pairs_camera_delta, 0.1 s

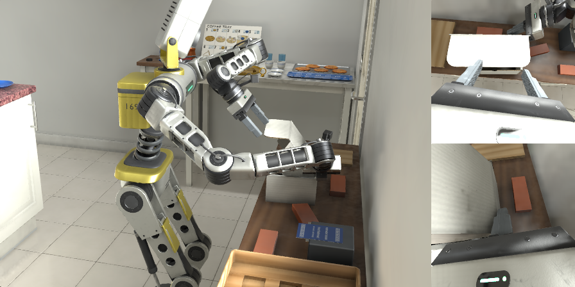R 332 93 1605, 17 31 94, 99 -1 -17, 0. L 146 -54 1619, 65 74 14, -32 45 -83, 85. Base. Camera 732, 2 -94 -35

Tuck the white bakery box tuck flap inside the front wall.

R: position x=+0 y=+0 z=+0 rotation rx=+0.0 ry=+0.1 rz=+0.0 grip=+1 | L: position x=+12 y=-13 z=-4 rotation rx=+5.3 ry=+7.0 rz=+1.4 grip=+7 | base forward=+0 left=+0 turn_left=+0.0
